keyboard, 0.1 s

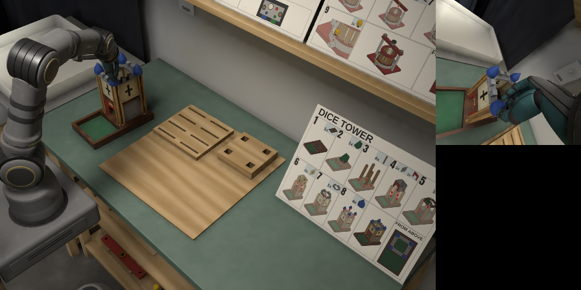R -329 896 1289, 0 100 0, 6 0 100, 17, tips 13 24 104, 20 53 106, 6 54 105. Base. Camera 1119, 0 68 73, 100 0 0

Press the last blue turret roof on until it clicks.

> f3 x5 thumb 0 1 -1 middle 0 -2 0
